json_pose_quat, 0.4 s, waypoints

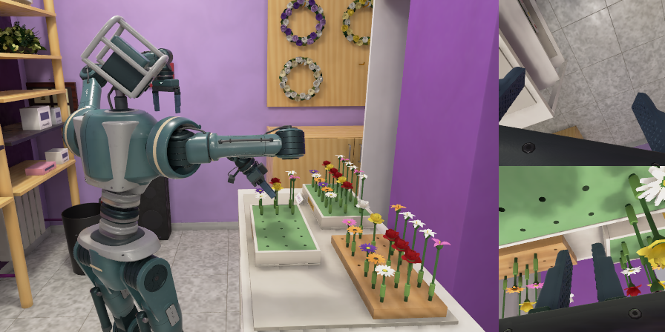R 407 -319 182, 37 -51 -78, 81 59 0, 22. L 374 164 464, 0 0 -100, 0 100 0, 110. Base. Camera -700 -972 639, 80 54 -26, 56 -83 0
{"right": {"position": [0.407, -0.319, 0.182], "rotation": [0.298, 0.426, 0.841, -0.150], "gripper": 0.022}, "left": {"position": [0.374, 0.164, 0.464], "rotation": [0.000, 0.000, 1.000, 0.000], "gripper": 0.110}, "base": [0.000, 0.000, 0.000]}

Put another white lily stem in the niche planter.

{"right": {"position": [0.391, -0.464, 0.200], "rotation": [0.317, 0.423, 0.832, -0.166]}}
